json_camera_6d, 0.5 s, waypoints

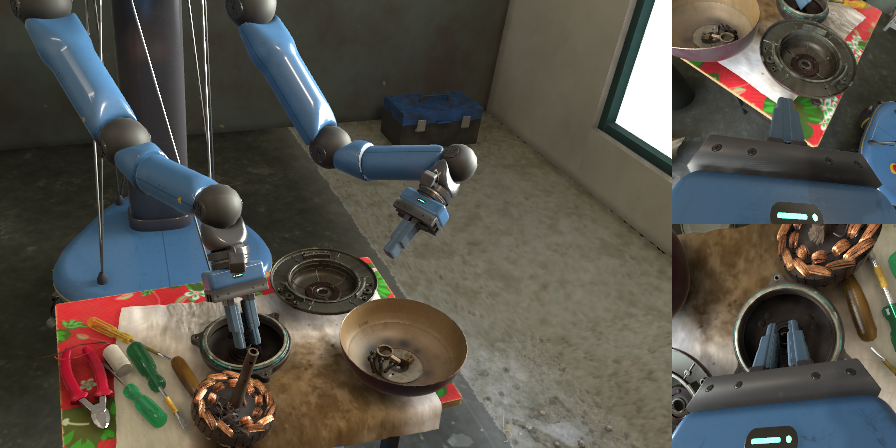R -147 190 1149, 20 98 3, -88 20 -44, 16. L 108 50 1344, -61 77 -20, -72 -43 54, 0. Camera 834, 8 -84 -54
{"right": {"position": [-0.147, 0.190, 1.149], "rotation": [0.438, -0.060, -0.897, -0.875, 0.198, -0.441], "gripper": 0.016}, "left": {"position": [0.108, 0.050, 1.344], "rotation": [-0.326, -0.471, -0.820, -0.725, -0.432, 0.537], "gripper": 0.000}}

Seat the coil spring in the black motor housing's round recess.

{"right": {"position": [-0.148, 0.198, 1.154], "rotation": [0.436, -0.058, -0.898, -0.878, 0.192, -0.438], "gripper": 0.028}, "left": {"position": [0.108, 0.049, 1.343], "rotation": [-0.326, -0.471, -0.820, -0.725, -0.432, 0.537], "gripper": 0.000}}
